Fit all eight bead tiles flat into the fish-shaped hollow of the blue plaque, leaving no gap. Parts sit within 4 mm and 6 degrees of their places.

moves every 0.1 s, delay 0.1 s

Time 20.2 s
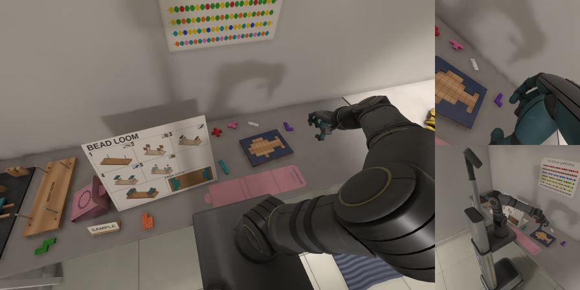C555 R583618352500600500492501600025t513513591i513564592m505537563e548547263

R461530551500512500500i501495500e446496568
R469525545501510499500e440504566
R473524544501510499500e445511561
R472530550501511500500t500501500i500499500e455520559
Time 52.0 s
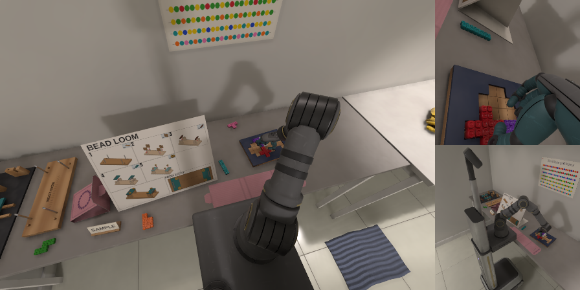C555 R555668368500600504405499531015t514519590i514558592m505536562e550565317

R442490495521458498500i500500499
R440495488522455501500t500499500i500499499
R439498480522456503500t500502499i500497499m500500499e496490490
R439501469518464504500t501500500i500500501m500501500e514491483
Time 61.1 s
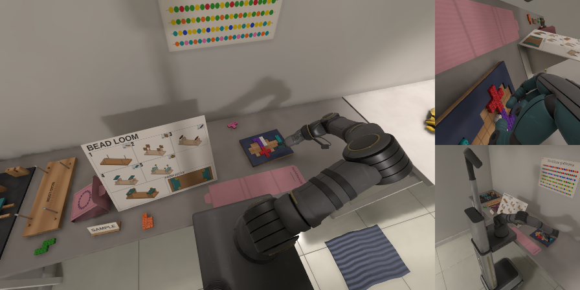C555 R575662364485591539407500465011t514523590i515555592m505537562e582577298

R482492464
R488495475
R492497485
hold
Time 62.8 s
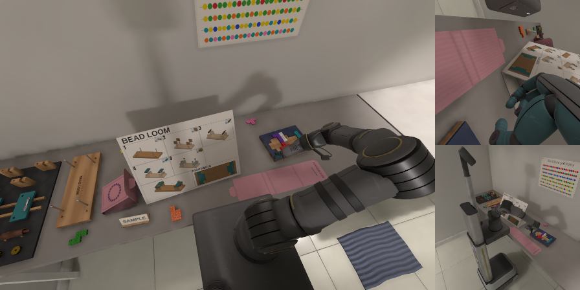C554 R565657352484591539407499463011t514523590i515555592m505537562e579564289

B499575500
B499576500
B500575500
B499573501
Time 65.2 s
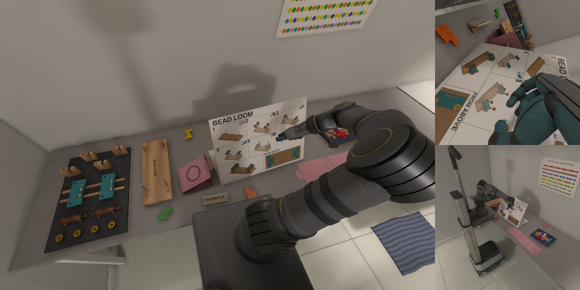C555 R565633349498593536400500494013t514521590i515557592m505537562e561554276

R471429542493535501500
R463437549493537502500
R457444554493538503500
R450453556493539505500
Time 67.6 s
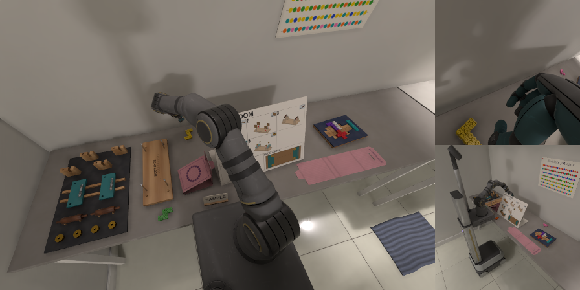C555 R464654393490598514582500558013t514521590i515557592m505537562e500577315

R498553499502511502500
R500538500501506501500
R500525500
R500513500
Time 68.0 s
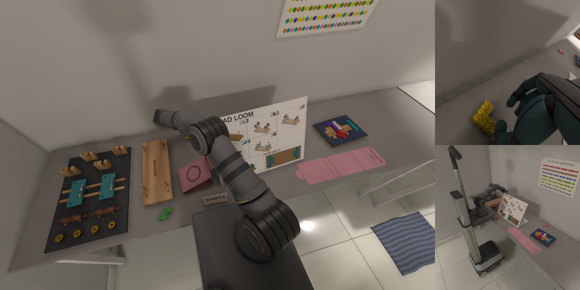C555 R463671393490598518588500547013t514521590i515557592m505537562e494590318

R501505500
R501501500
hold
hold
hold
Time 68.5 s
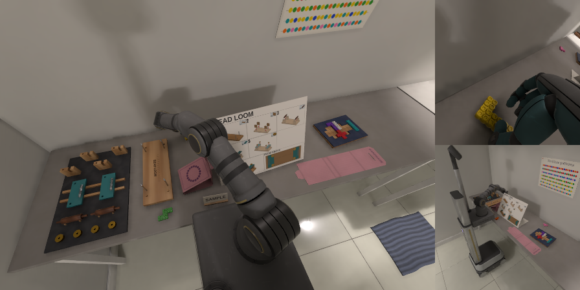C555 R463674393490598518589500546013t514521590i515557592m505537562e493592319

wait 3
R501507500
R502516501
R502521501
R501519500
R500512500e501509503
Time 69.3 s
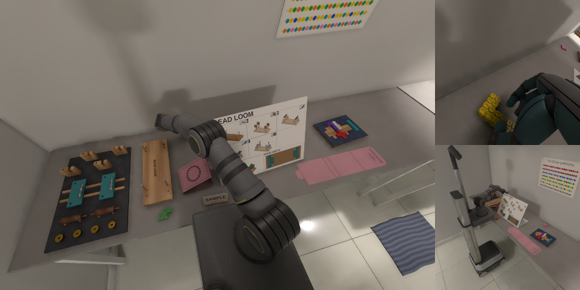C555 R463677393490598518589500546013t514521590i515557592m505537562e492595319

R500507500t500503500i500497500
R501503500501501500500t500505500i500495500
Ri500495500
Ri500495500
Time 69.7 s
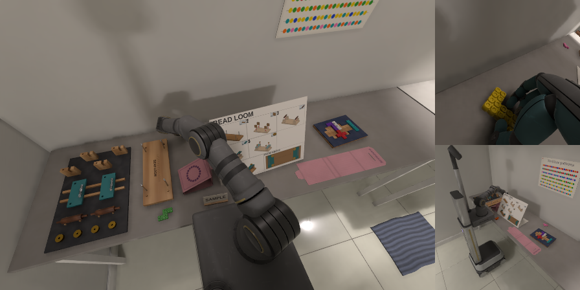C555 R463681393490598518589500546010t514523590i515555592m505537562e493597320

R501500500500500500500t500498500i500499499
Rt500500499i501497498m500500499
Rt500503498i501495497m500500497
Rt501505498
Rt501506498i501494498m500500497
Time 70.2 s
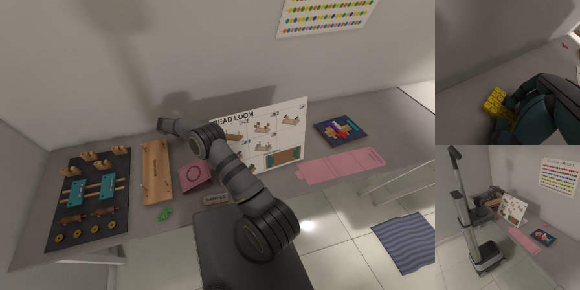C555 R463681393491598519589500546008t514524590i515552591m505537560e492597320

Rm500500497
hold
R501497500m500500497
R501492500
R501481500
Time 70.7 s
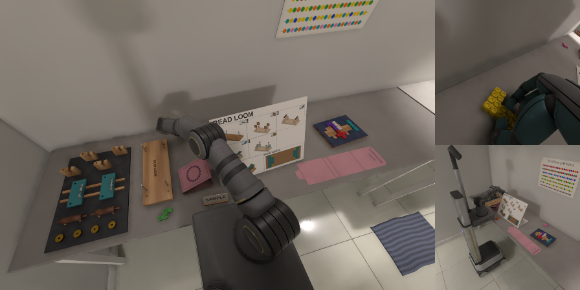C555 R463681393491598519589500546008t515524590i515552592m505537557e492597320

R501468500m500500498
R501453499
R502439498
R505428492m500501498
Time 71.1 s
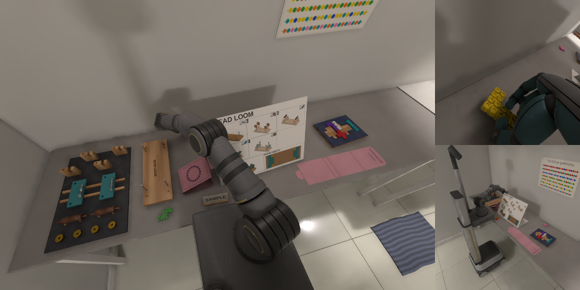C555 R463673393491598519589500546008t515524590i515552592m505537554e494591319

R510423484
R515426475
R519433469e527446472
R520445467
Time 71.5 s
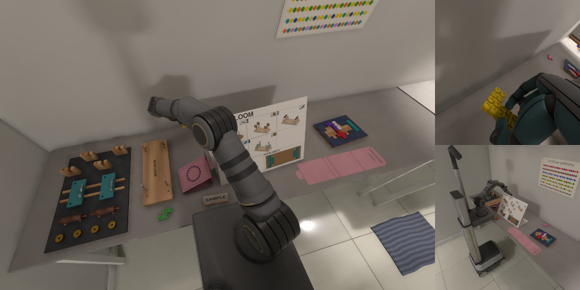C555 R465649389490598519589500546008t515524590i515552592m505538553e498575313

R519457468
R516470473
R512481480
R508489488
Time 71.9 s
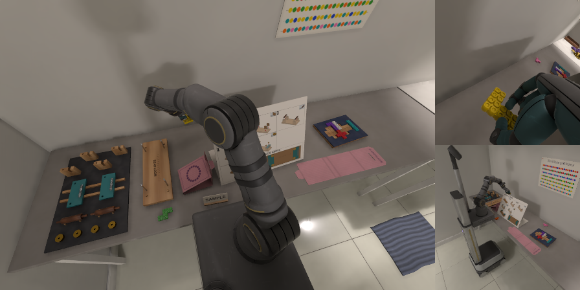C555 R471634378490598519589500546008t515524590i515552592m505538553e506561304

R504495494
hold
hold
hold
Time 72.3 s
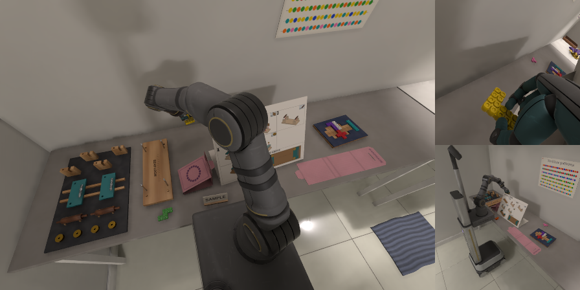C555 R472631375490598519589500546008t515524590i515552592m505538553e508558301

hold
B501492500
B501478500
B502462500
B503449500
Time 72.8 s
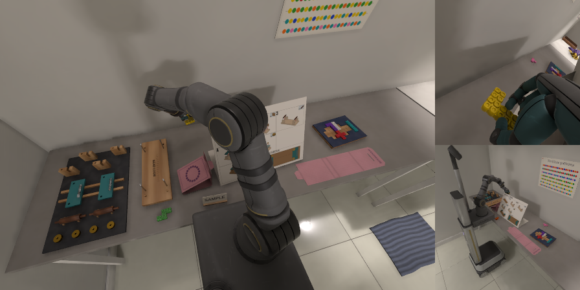C555 R474631376491598519589499546008t515524590i515552592m505538553e511558302

B504441499
B504438499
B504442500
R499499500500499500500 B503450500
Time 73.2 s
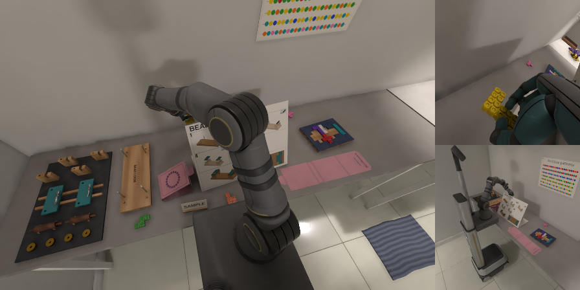C555 R475634378490598519588500547008t515524590i515552592m505538553e512561305

B502464500
B501480500
B502490500
B507486500
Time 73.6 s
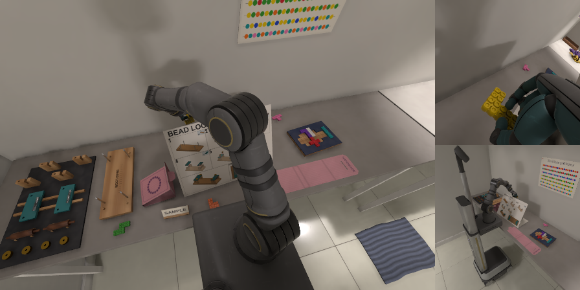C555 R468628375490598518587500549008t515524590i515552592m505538553e504555302

R500500500 B513472500
B519457500
B523447499
B525442499
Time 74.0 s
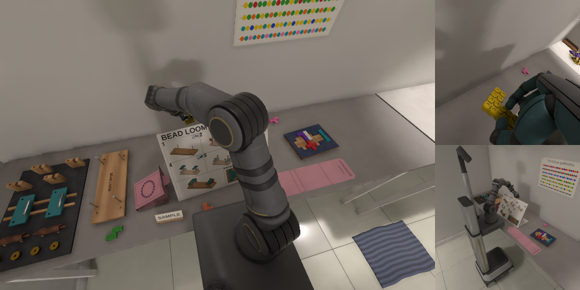C555 R473632379490598519588500548008t515524590i515552592m505538553e510559305

B525442499
B523447500
B520455500
B515467500
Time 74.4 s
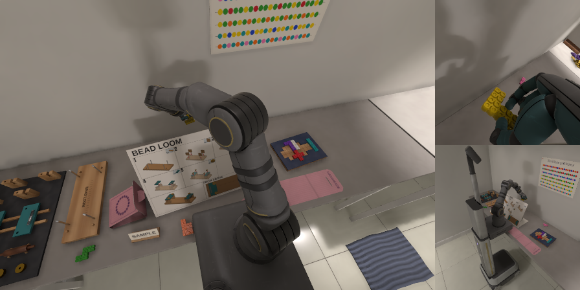C555 R473629379490598518587500549008t515524590i515552592m505538553e511556306

B508482500
hold
hold
hold
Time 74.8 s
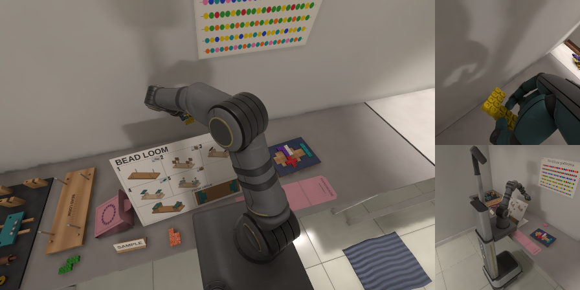C555 R472630377490598518588500548008t515524590i515552592m505538553e509557303

hold
R502499501
R505496501500499500500
R511493502500498500500
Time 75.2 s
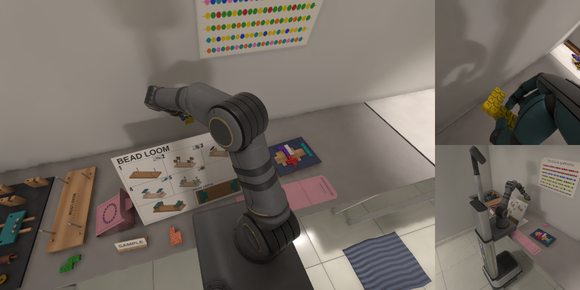C555 R473630378490598519588500548008t515524590i515552592m505538553e510557304

R524491505500495500500
R538490508500492500500
R556491511500488500500
R570492512500485500500
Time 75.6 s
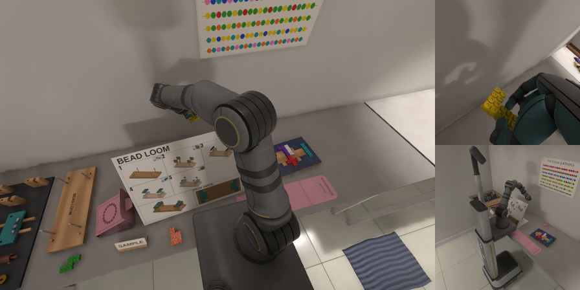C555 R479627379489598518586500552008t515524590i515552592m505538553e514554301

R580493511500482500500
R585495509500479500500
R587496506500477500500
R586497504500475500500
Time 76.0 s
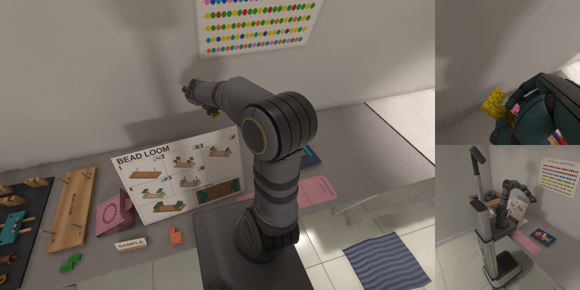C555 R502625382486598516574500567008t515524590i515552592m505538553e524547292

R581498501500476500500
R574499500500477500500
R569499498500479499500
R565500497501480499500
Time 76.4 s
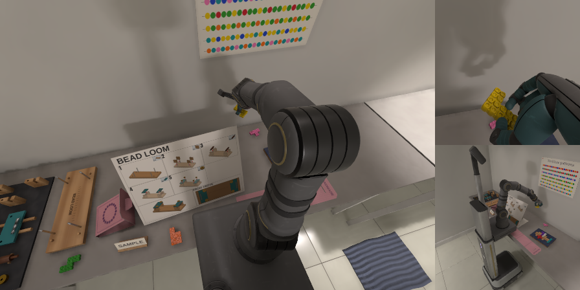C554 R529624383482598511554501584008t515524590i515552592m505538553e532544284

R563501496501480499500
R565504494501479499500
R571507491501476499500e529506513
R577513488501474500500
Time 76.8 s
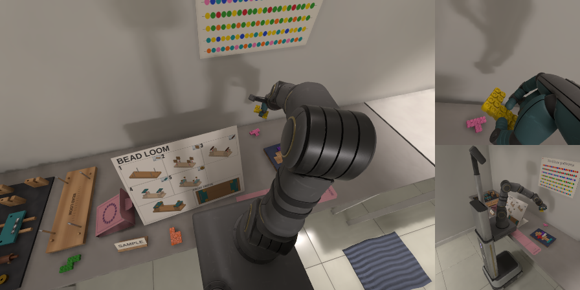C554 R550625381480598507535501594008t515524590i515552592m505538553e537545284

R580519485501472500500
R579527483501473500500
R575536481501474500500
R567547480501475500500
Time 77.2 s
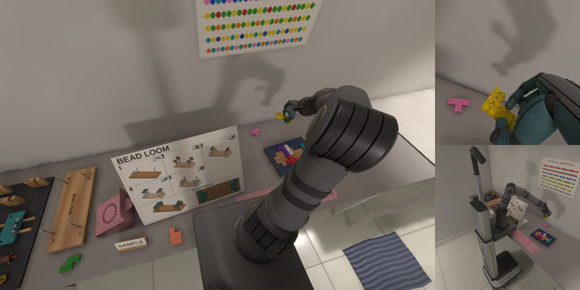C554 R575630376479598501506500600008t515524590i515552592m505538553e550548290

R558557481500477500500
R546565484500479499500
R534568488500482499500
R521565492500486499500
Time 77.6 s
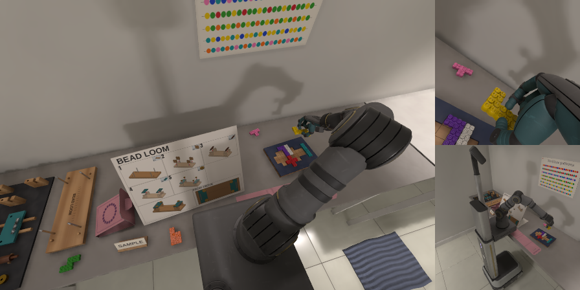C554 R595647370479598496480500598008t515524590i515552592m505538553e569561297

R512557496500491499500
R505544498500495499500
R502530500
R500518500
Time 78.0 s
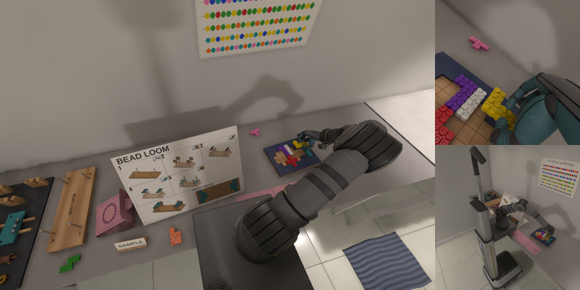C554 R601667367480598493467500594008t515524590i515552592m505538553e579574301

R500509501500500500500
hold
hold
hold
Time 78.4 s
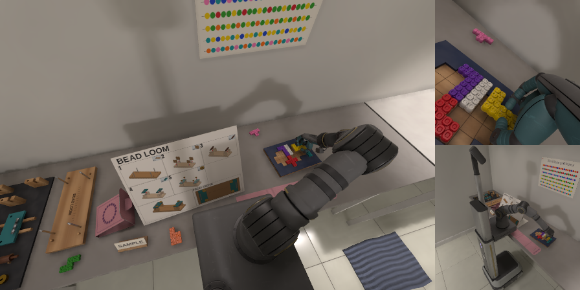C554 R601671367480598493466500594008t515524590i515552592m505538553e580577302

R499500499
R498501498500499501500
R498502497499499501500
R497503497499499502500
R498504498
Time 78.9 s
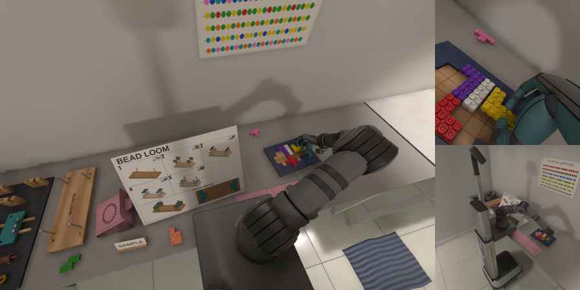C554 R600672367479598493466500594008t515524590i515552592m505538553e581577302

R499506499
R500506500
R500506500t501507497i501495498
R500505500
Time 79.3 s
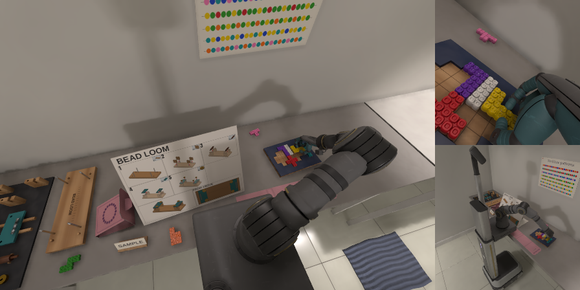C554 R600674366478597492465500594008t515524590i515552592m505538553e581578303

R500504500t500505498i500496499
Rt500501499i500498499
Rt500499500i500500499
R499500501t500498500i500501499
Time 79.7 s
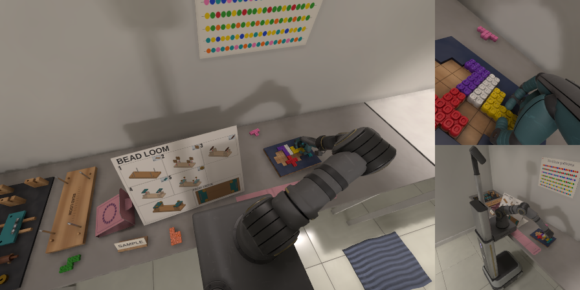C554 R600675366478597492465500594008t515525590i515552592m505538553e582579303

Rt500497501i500502500
Rt500498500
Rt499500500i500503500m500499504
Rt500501500m500500505
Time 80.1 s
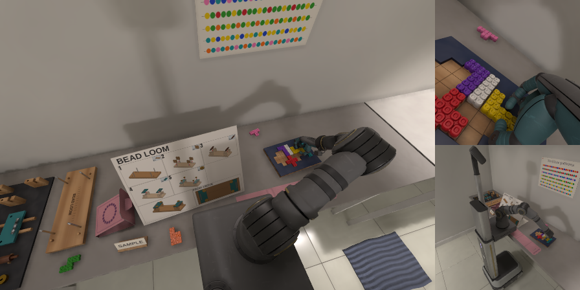C554 R600675366478597492465500594011t515522591i515554592m505538553e582579303

Rm500500505
Rm500500505
Ri499500500m500500504
Rm500499504
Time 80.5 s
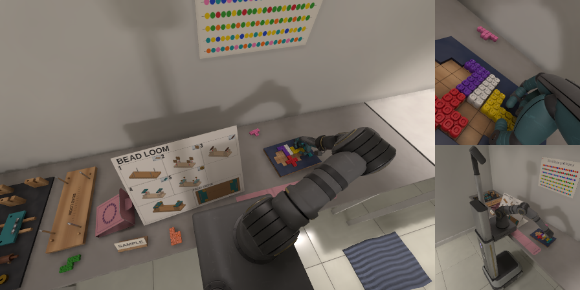C554 R600675366478597492465500594011t515523591i515556591m505537559e582579303

hold
R500497500
R500492500
R499481500500498500500t499494501i499506500
R498468500500495500500t499489500i499511500
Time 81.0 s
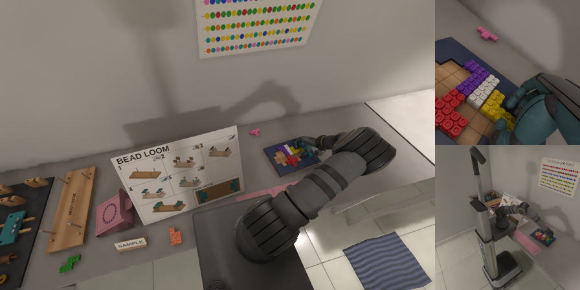C554 R600674366478597492465500594011t515523591i514556591m505536562e581579303

R493454498500490499500t498489501i499511500
R485441495500483499500t498492500
R471435489501477498500
R457436483501471498500t499498499
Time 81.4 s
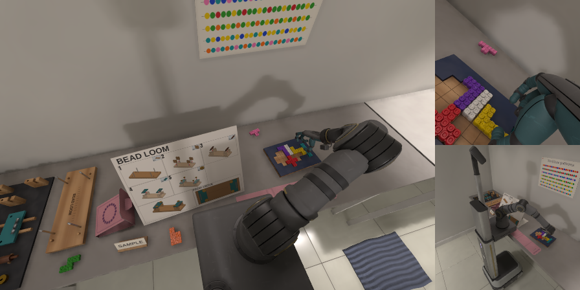C554 R599662366480598491457500590027t513512592i513567591m505536562e578572301

R445443478501468498500
R436452473501465499500t501500499
R430462469501463499500
R427470465502461499500
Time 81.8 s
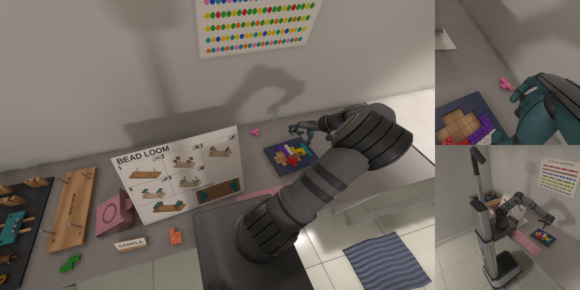C554 R584642360487598487430500572029t512511591i513568591m505536562e567559296

R425477463502459499500
R424482461502457499500
R424486459502456500500
R425490457502455500500
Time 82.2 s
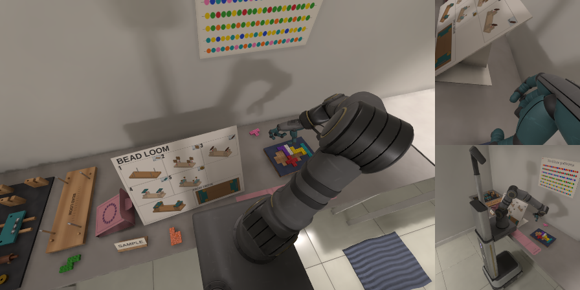C554 R561634348495599485406500535029t513511590i513568591m505536562e554550290

R426493455503454501500
R426496453503454501500
R427498451503454501500
R428500450502454502500
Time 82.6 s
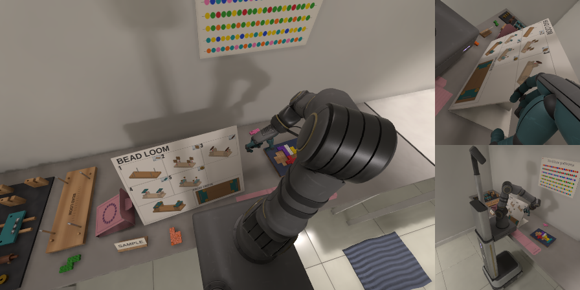C554 R537631334502599488401501486029t513511590i513568591m505536562e540545283

R430502449502454502500
R432504447502454503500
R433507446502455503500e473501472
R435510444501455503500e480502476
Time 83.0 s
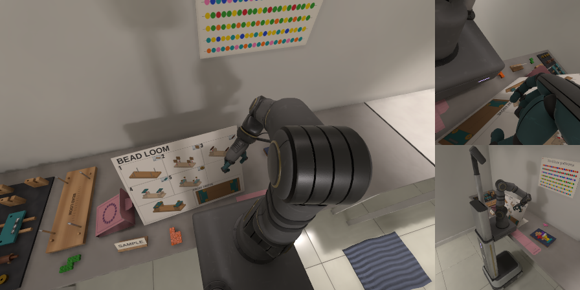C554 R514631319506600493420501439029t513511590i513568591m505536562e528543274

R437514444501457503500
R438517443501458503500
R441522443500459504500
R443528444500461504500
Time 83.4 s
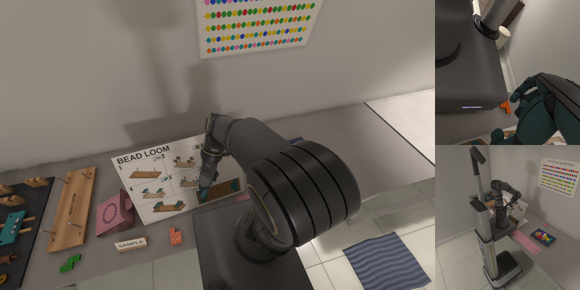C554 R494635301506600498458501409029t513511590i513568591m505536562e523544268

R446535446499463504500
R449543449499466505500
R456551455499469505500
R465559463499473504500
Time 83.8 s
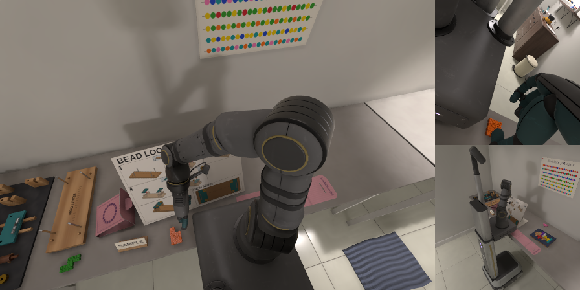C554 R476645284504600501499501400029t513511590i513568591m505536562e528547293

R477560473499479503500
R487555484500485502500
R495543492
R498530497500496501500
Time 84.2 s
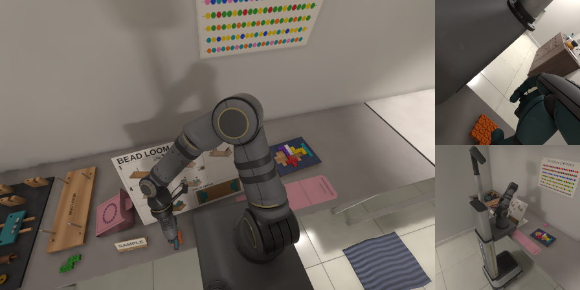C555 R466664274501600500525500403029t513511590i513568591m505536562e510562311

R500518499
hold
hold
hold
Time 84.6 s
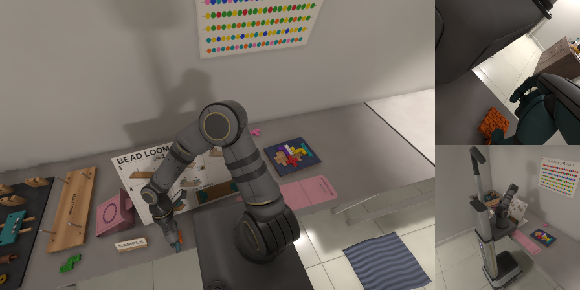C554 R466672273501600500529500404029t513511590i513568591m505536562e506567314

hold
R501508501
R501516501
R501520501
R501518501
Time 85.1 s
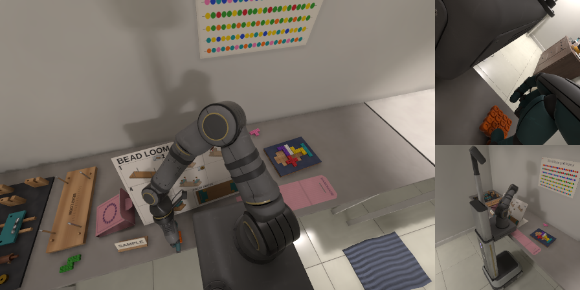C554 R466674273500600500529500404029t513511590i513568591m505536562e505569315

R501512501
R501507501t500502500i500497500
R500503501500501501500t500505500i500495500
hold
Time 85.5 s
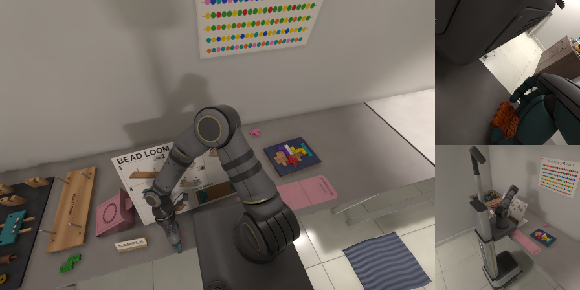C554 R466679273500600500529500404028t513511590i513567591m505536562e502572316

Rt501504500i501495500
R501500501500500500500t500499500i500499500
Rt500501500i500497499m500500499
Rt500505499i501494498m500500497
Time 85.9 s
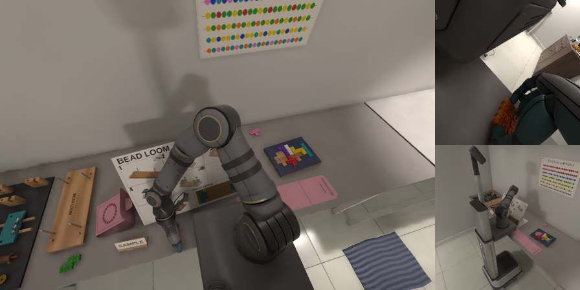C554 R466680273500600500528500404023t513514591i514563592m505536562e502572316

R501499500t500507499i501493498
Rm500500497
Rt501508498i501492498m500500497
hold
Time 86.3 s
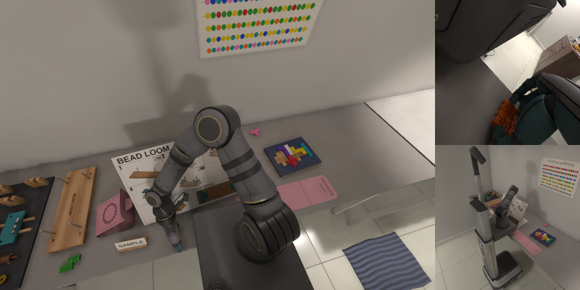C554 R466680273500600500528500404022t513515591i514562591m505536559e502572316

R501497501m500500497
R501492501
R501480501500501500500e508484492
R501466501500503500500m500500498
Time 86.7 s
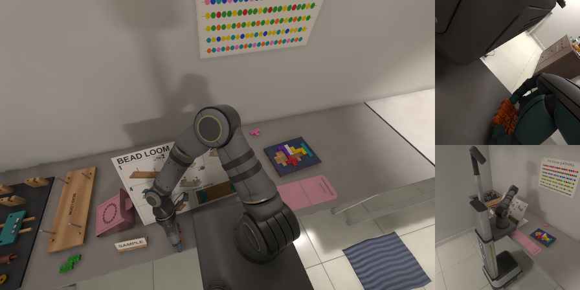C554 R466679273500600500528500404022t514515590i514562591m505537556e503572316

R501450502500508500500
R502435505500514500500
R504424509500520500500m500501499
R506418515500524500500
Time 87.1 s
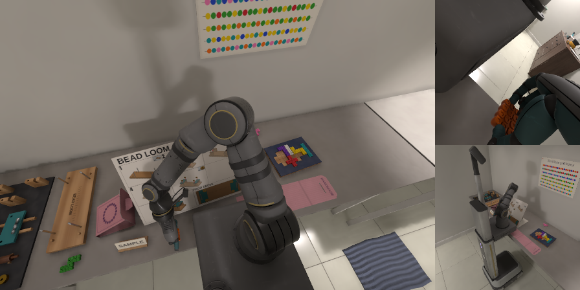C554 R466665274500600500522500402022t514515591i514562591m505537554e511562311

R508425517500524500500
R508442517499521499500e530467426
R509457515499516499500
R507467515499514499500e483490409
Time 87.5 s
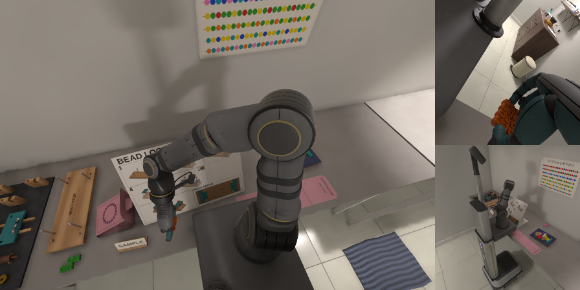C554 R468641279499600501496501400022t514515591i514562591m505537553e527547292

R506470515499513499500e476499414
R508464521499516500500e479507429
R513451532499523501500e486510443
R521442545500529501500e491509459
